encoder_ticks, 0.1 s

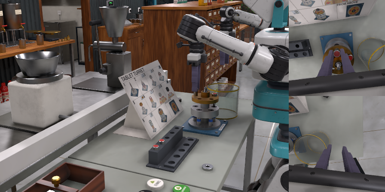R joints 119 73 -95 117 -72 106 -118, 359 -335 248, 0 0 -100, -26 -97 0, 35. L joints 114 12 -103 96 113 -80 81, 405 -4 184, -1 0 -100, 3 -100 0, 23. Torso joints 343. Base. Camera -76 1468 614, 43 -85 -29, -89 -45 -2
3399,2876,965,3382,1231,3248,700,35,3340,2179,873,3135,3332,1134,2973,23,343,0,0,2048

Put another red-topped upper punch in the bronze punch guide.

3399,2876,964,3382,1231,3248,700,35,3320,2178,860,3145,3310,1154,2981,0,343,0,0,2048
